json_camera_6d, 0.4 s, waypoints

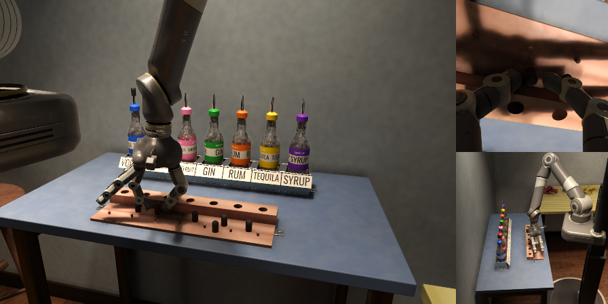R -175 125 787, -9 95 31, -100 -9 -1, 24, tips 0 -25 176, 30 124 157, 0 23 178, -30 125 157. Camera 406, 1 -95 -31
{"arm": {"position": [-0.175, 0.125, 0.787], "rotation": [-0.014, 0.312, -0.950, -0.996, -0.086, -0.013], "gripper": 0.024, "thumb": [0.000, -0.025, 0.176], "index": [0.030, 0.124, 0.157], "middle": [0.000, 0.023, 0.178], "ring": [-0.030, 0.125, 0.157]}}

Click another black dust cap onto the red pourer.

{"arm": {"position": [-0.175, 0.127, 0.787], "rotation": [-0.014, 0.313, -0.950, -0.996, -0.084, -0.013], "gripper": 0.017, "thumb": [0.000, -0.021, 0.176], "index": [0.030, 0.125, 0.158], "middle": [0.000, 0.019, 0.178], "ring": [-0.030, 0.125, 0.157]}}
